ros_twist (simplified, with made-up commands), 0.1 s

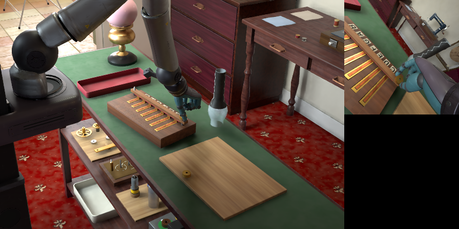R 546 4 83, 0 0 -100, 93 36 0, 0, tips 2 35 124, 29 57 125, 6 44 73, -10 41 65, -21 40 59. Base. Camera -311 -1161 940, 49 71 -51, 83 -56 2

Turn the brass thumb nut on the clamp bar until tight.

twist: {linear: {x: 0.000, y: 0.000, z: 0.000}, angular: {x: 0.00, y: 0.00, z: 0.00}}
gripper: {position: 0.000}
thumb: {thumb_x: 0.013, thumb_y: -0.001, thumb_z: -0.001}
index: {index_x: -0.016, index_y: 0.005, index_z: -0.006}
middle: {middle_x: 0.000, middle_y: 0.000, middle_z: 0.000}
ring: {ring_x: 0.000, ring_y: 0.000, ring_z: 0.000}
little: {little_x: 0.000, little_y: 0.000, little_z: 0.000}
cmd_vel: {linear: {x: 0.000, y: 0.000}, angular: {z: 0.00}}
